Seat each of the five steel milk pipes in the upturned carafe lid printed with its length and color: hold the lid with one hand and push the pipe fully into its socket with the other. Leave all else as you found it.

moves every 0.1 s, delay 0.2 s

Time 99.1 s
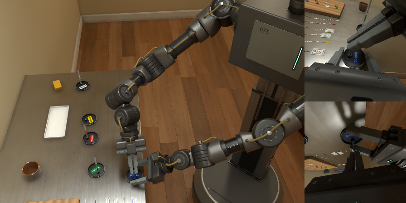C545 R481754408510578438599500516005e497707507 L478764412413548501501500600065e597706416

L501502500500500500527
hold
hold
hold
hold
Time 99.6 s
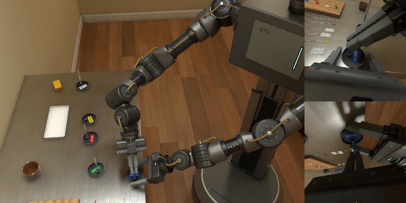C545 R481753407510577437599500516005e497707506 L479765412413548501501501600085e598706416

hold
L504497500
L513492500
R499497502 L526487498
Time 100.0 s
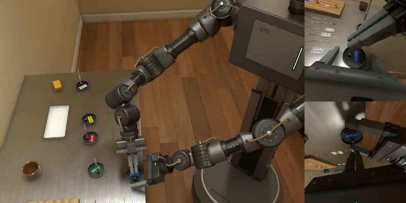C545 R481753408510577438599500516005e497707507 L479765412413548501501500600092e597706416

R498493505 L538480498
R495489509500501500500 L545476499
R486486523500505500500 L546474501e547514462
R475485539500510500500 L542476501e541510470
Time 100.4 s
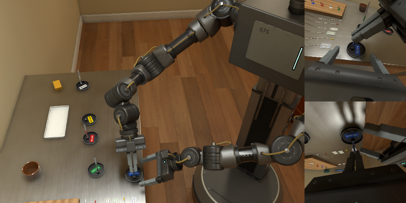C545 R481752409510578438599500516005e497706507 L489759412413549501501500600092e609712403

R465487551500517500500 L532482501e530506479
R462489555500522500500 L520487501e519501487
R461493556500526500500 L510494501
R461495556500526500500
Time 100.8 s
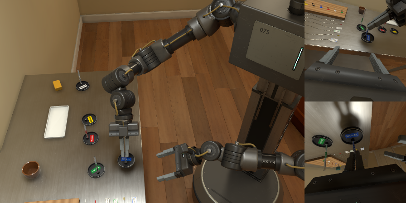C545 R470746424500578437600500499005e493706520 L504750412412548501501501600092e626716390

R462497556500526500500
R462497557500527500500
R461499559500528500500
R461500559500527500500
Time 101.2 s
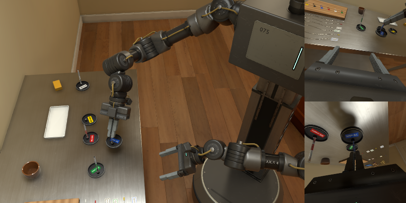C545 R455744447478578441593500464005e493707540 L506749412413548501501500600092e628716389

R462500559500527500500
R462501558500527500500
R462502559500527500500
R463504560500527500500
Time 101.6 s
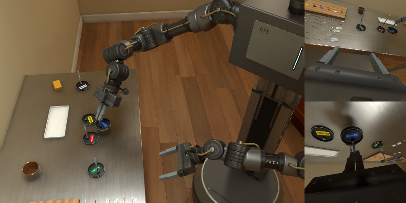C545 R440744470458578453574499433005e494704556 L506749412413548501501500600092e628716389

R464506560501527501500
R464507560501527501500
R467508556501525500500
R470510551500523500500
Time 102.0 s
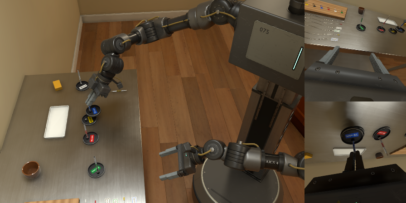C545 R425746494444578472545500410005e496701566 L506749412413548501501500600092e628716389

R476512541500517500500
R481514532500511500500
R488512520
R494510510
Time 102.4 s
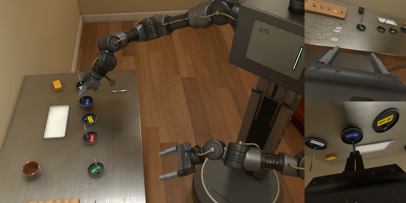C545 R414750513438578488518500402005e497699570 L506749412413548501501500600092e628716389

R498506504501500501500
hold
R501500499
hold
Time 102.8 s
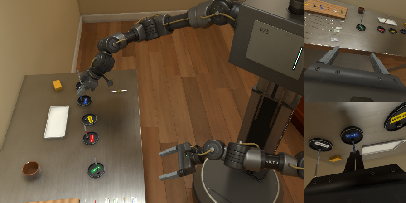C545 R412754517438578490516500401005e498700571 L506749412413548501501500600092e628716389

hold
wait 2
R500501499
hold
hold
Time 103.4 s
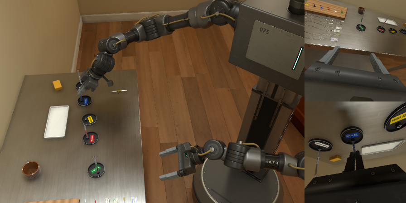C545 R412754517438578490516500401005e498700572 L506749412413548501501500600092e628716389

hold
R501501500500500500540
R501501500500500500540
R502501500500500499540
R501499500500499500540
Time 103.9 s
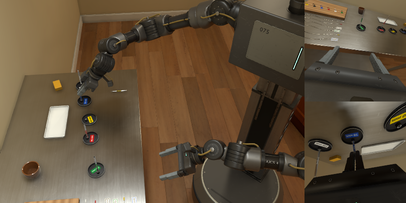C545 R412754517437577490516500401012e498700571 L506749412413548501501500600092e628716389

R501495500503494501540
R501491500508487502540
R503485499515476504533
R505479498521466507500
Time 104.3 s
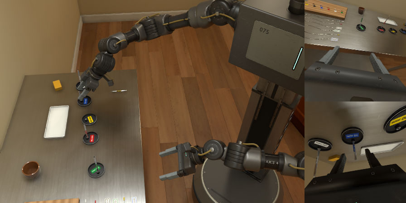C545 R412753516438577489521503402066e498699572 L506749412413548501501500600092e628716389

R508475497526459509500
R509474495527457511500 L501499500
R511474493528456512500
R511476490527456512500
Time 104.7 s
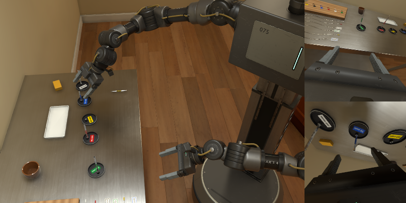C545 R414745516437575483560533427092e496690578 L506749412413548501501500600092e628716389

R512479486527457513500
R512483482527458514500
R513489479527457516500
R513496476526458517500
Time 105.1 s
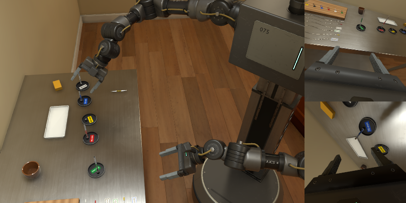C545 R419737511437573473577562489092e495677583 L506749412413548501501500600092e628716389

R512504475526457518500
R510509475526458519500
R508514477526458520500
R507517478525459521500
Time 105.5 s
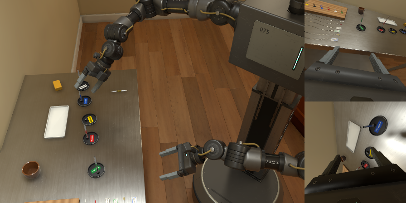C545 R424736502440570463549570552092e495675583 L506749412413548501501500600092e628716389

R506520481524459522500
R505521482524459524500
R504522485523459525500
R504523487522461525500
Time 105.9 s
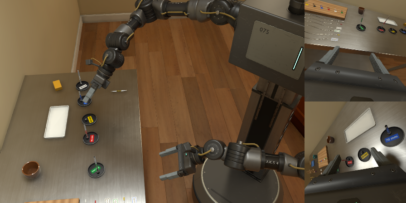C545 R426743494443568453490551586092e494679581 L506749412413548501501500600092e628716389

R502521491519465523500
R502519493516471520500
R501513497511479514500
R501508498507487509500
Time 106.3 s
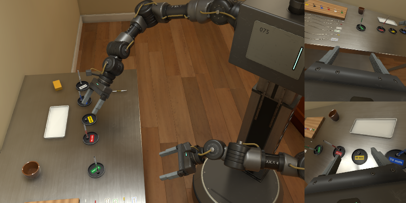C545 R427751489448565444437515576092e495684578 L506749412413548501501500600092e628716389

R500503500504494505500
R501501499501498502500
R500500500
hold
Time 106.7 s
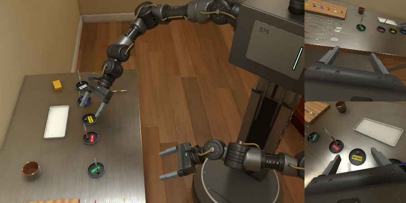C545 R427755488450564442424500565092e495686577 L506749412413548501501500600092e628716389

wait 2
R500503499
R499507498
R497514496
R495518495
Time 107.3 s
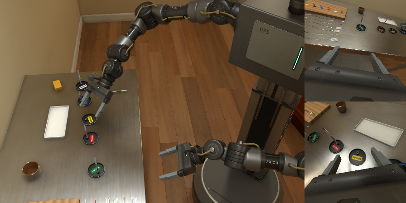C545 R427755488450564442424500565092e495686577 L506749412413548501501500600092e628716389

R496519494
R496515495
R498510497
R498506499
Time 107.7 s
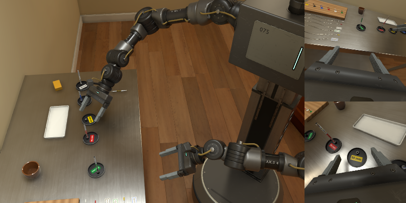C545 R426761486450564442424500565092e495692573 L506749412413548501501500600092e628716389

R500503499
hold
hold
hold
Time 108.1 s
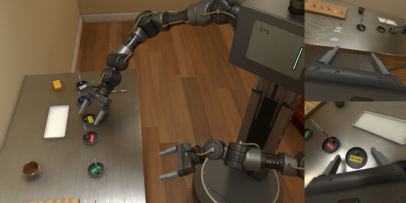C545 R425765485450564442424500565092e495694571 L506749412413548501501500600092e628716389

R500500500500500500468
hold
hold
hold
hold
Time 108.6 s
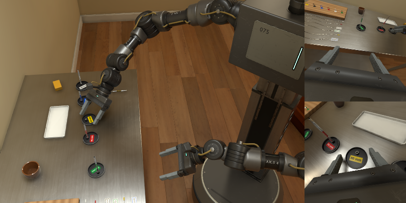C545 R425765485450564442424500565074e495694571 L506749412413548501501500600092e628716389

hold
R501498500
R504493496500498500490
R509486489500496500500
R520482472500492500500
R532482456500488500500
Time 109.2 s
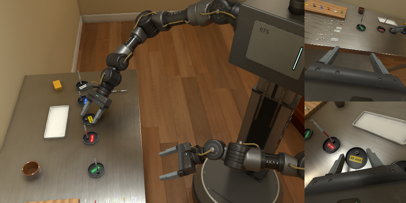C545 R425764485451564441424500565066e495694571 L506749412413548501501500600092e628716389

R540485445500485500500
R543489441500485500500
R544493440500485500500
R545496440500485500500
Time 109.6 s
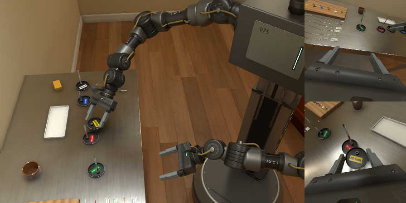C545 R436757470459564435415500553066e493694568 L506749412413548501501500600092e628716389

R545498440500485500500
R545500440500484499500
R545503440500484499500
R545505442500485500500
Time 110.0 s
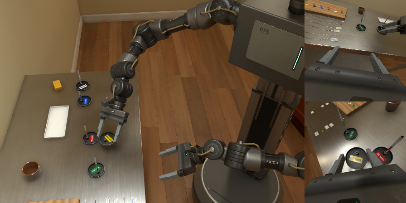C545 R453756447473564428406500535066e492700555 L506749412413548501501500600092e628716389

R541508446500487500500
R538510451500487500500
R531513461500489500500
R524515471500491500500
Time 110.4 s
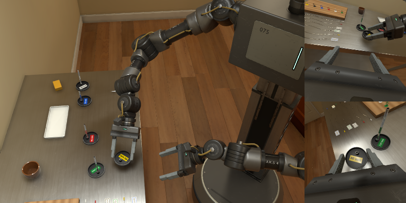C545 R470757423489564424401500515066e492705537 L506749412413548501501500600092e628716389

R514514483500494500500
R507511491
R502506497500499500500
hold
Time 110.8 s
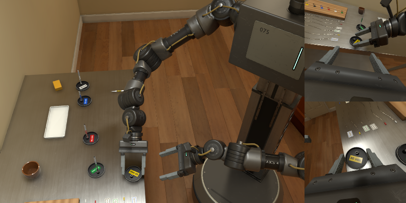C545 R480763411499564424400500502066e494709524 L506749412413548501501500600092e628716389

hold
R500500500500500500516
hold
hold
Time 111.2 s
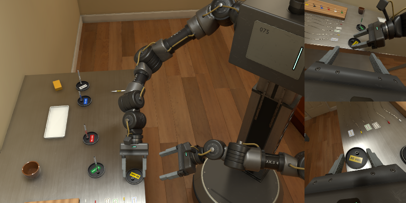C545 R481765410499564424400500501066e495709523 L506749412413548501501500600092e628716389

hold
R500498502
R500493506500503500500
R498488515500507500500 L499500500
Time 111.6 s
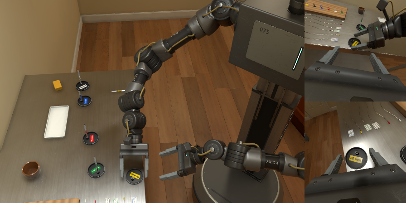C545 R481765410499564424400500501082e495709523 L506749412413548501501500600092e628716389

R496484532499513500500 L492500500
R493483550499518500500 L482500501
R491485563499521500500 L466500502
R490487568499523500500 L455502502
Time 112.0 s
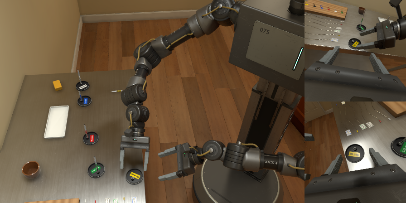C545 R480760418490564424401500513082e494709531 L504750411413548501501500600092e627716389

R490490570499524501500 L453506501
R491492570499524501500 L460509500
R492494571499524501500 L474510499
R492494571499524500500 L487509499
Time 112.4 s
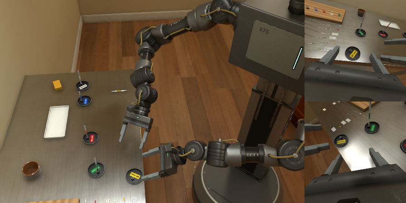C545 R476755445467563430410500543082e495706555 L488751412413548501502500600092e613711397

R492496572500524500500
R491496571500524501500 L500503500
R491498572500524501500
R491499573499524501500
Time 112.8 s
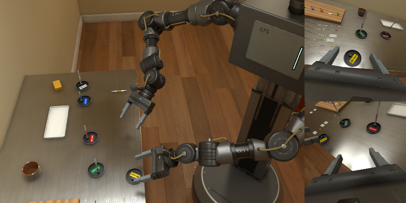C545 R473753472446563443428501569082e499697575 L482754412412548501501500600092e605708404

R491500573500524501500
R491501573500524502500
R491502573500524502500
R492503573501524502500
